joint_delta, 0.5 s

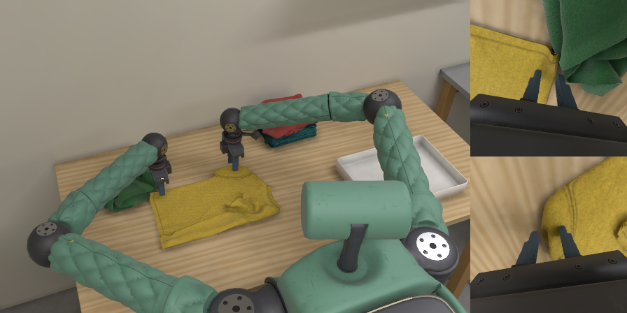R joints 97 25 -110 87 97 -74 -30, 857 -35 35, -1 0 -100, -100 0 1, 36. L joints 86 45 -94 95 86 -83 -40, 835 249 30, 0 0 -100, 100 0 0, 26. Torso joints 588. Base. Camera -457 446 1389, 68 -25 -68, -36 -93 -1

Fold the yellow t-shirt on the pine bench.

R490501498501487511504500 L491499499498492508500500 B500500500
